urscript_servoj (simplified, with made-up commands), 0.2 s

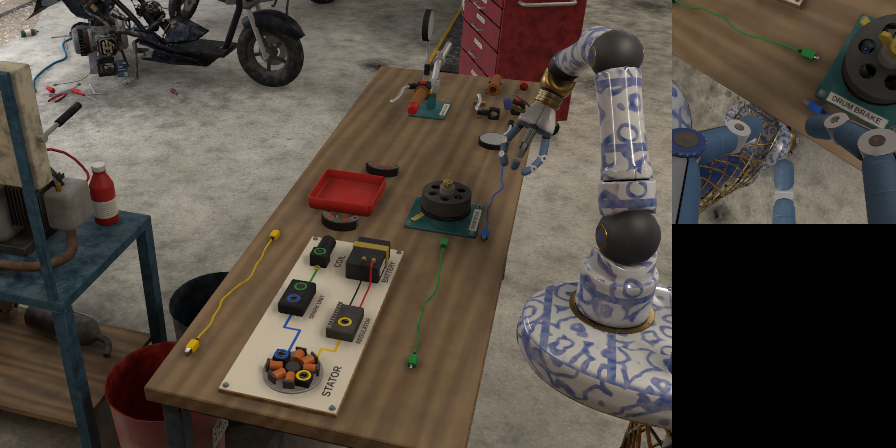R joints 68 29 -5 91 28 85 12, 290 -354 1038, 31 46 -83, 2 -88 -48, 41, tips 0 -28 147, 24 14 147, -24 14 147. Torso joints 534. Base. Camera 235 1344 1857, 24 -83 -51, -96 -28 0
servoj([1.1893, 0.4982, -0.0946, 1.5837, 0.4930, 1.4792, 0.2038])
rq_move(182)
set_thumb([0.000, -0.028, 0.147])
set_index([0.024, 0.014, 0.147])
set_middle([-0.024, 0.014, 0.147])
set_torso([0.534])
set_base([0.000, 0.000, 0.0000])

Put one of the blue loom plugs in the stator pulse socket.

servoj([1.1520, 0.6969, -0.0451, 1.3942, 0.4164, 1.5511, 0.2881])
set_index([0.025, 0.014, 0.147])
set_middle([-0.025, 0.014, 0.147])
set_base([0.000, 0.000, -0.0002])
